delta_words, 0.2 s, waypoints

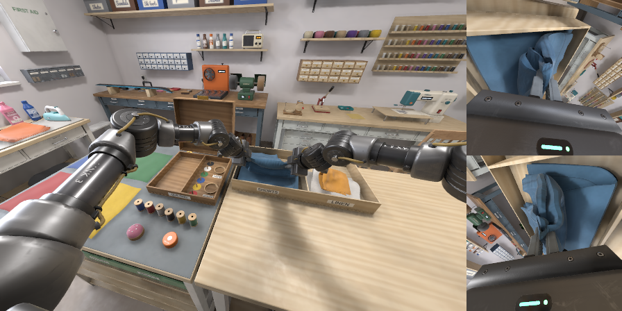R 253 444 566, -15 70 70, -17 68 -72, 8. L 76 449 625, 45 70 56, 17 -68 71, 7. Base. Camera 1433, 0 57 82, 100 0 0

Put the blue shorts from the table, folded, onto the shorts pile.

R left 2 down 10 near 9 tipnear 3 tipleft 1 close 2 L left 2 down 8 near 8 tipnear 3 close 3 B500500500
